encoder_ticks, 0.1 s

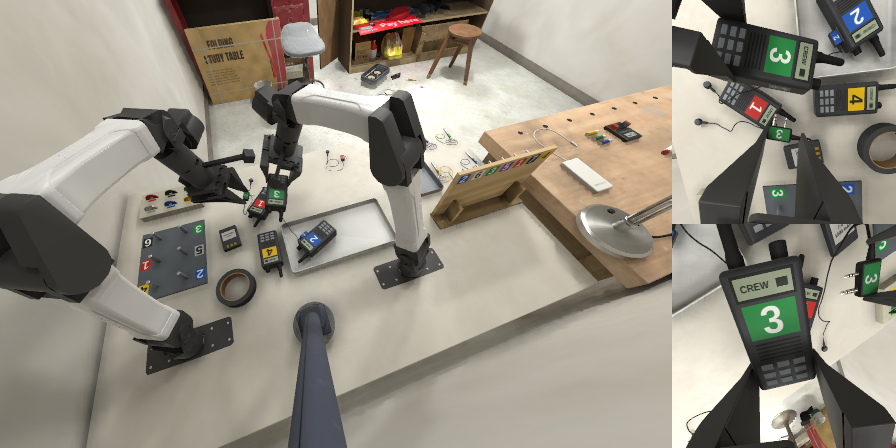R joints 34 24 77 59 82 51, 391 -12 927, 22 30 -93, 24 90 35, 59. L joints 24 9 91 72 77 96, 348 86 952, 3 -26 -97, -95 31 -11, 35. Camera -95 -22 1430, 49 -17 -85, -33 -94 0
2431,2317,2926,2715,2986,2631,59,2318,2153,3088,2863,2925,3138,35

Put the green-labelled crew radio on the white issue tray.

2431,2317,2926,2715,2986,2631,49,2322,2152,3096,2855,2925,3144,25
